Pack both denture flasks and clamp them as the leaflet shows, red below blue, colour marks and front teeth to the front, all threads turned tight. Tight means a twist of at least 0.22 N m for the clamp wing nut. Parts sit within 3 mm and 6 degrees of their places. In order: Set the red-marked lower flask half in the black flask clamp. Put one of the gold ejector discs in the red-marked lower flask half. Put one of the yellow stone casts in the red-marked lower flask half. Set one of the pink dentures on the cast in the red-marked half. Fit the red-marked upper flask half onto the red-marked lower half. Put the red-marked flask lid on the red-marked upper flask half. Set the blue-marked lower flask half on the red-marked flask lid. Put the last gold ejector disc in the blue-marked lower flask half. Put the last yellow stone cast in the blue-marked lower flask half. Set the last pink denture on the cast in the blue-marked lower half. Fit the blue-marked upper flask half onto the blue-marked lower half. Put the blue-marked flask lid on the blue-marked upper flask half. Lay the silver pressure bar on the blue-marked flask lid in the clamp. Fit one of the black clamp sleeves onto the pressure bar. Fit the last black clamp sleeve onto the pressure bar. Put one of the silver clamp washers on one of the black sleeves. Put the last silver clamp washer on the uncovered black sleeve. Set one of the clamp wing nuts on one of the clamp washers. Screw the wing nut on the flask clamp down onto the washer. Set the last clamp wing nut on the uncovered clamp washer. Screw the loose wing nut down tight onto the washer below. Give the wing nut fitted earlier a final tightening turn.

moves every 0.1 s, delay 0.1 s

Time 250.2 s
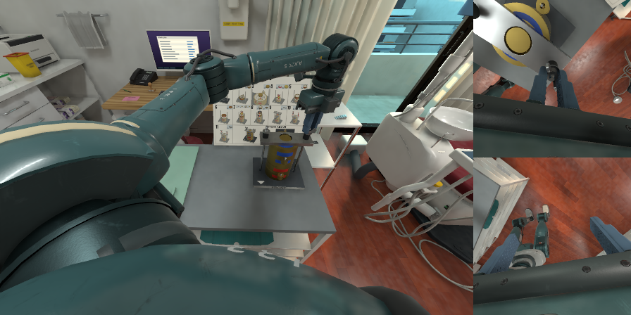C545 R616516247500600500574500433110e599484178 L558579364499600500596501527016e485535350 E542545

L501500500500551499500
L501500500500551499500
L501500500500550499500
L501500500500550499500
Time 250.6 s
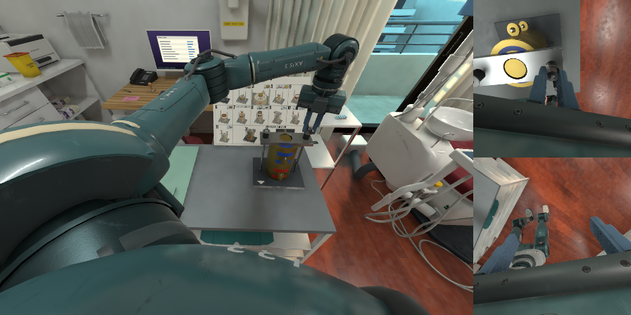C545 R616516247500600500574500433110e599484178 L558579364499600500588501452016e485535350 E542545

L501500500500551499500
L501500500499551499500
L501500500499551499500
L501500500499551499500
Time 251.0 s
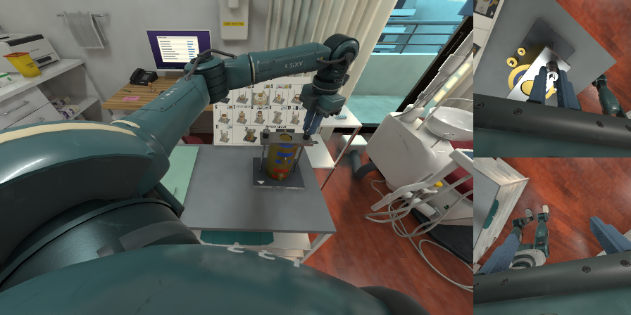C545 R616516247500600500574500433110e599484178 L558579364499600500530501405016e485535350 E542545

L501500500499551499500
L501500500499548499500
L501500500499530499500
L501500499499510499500
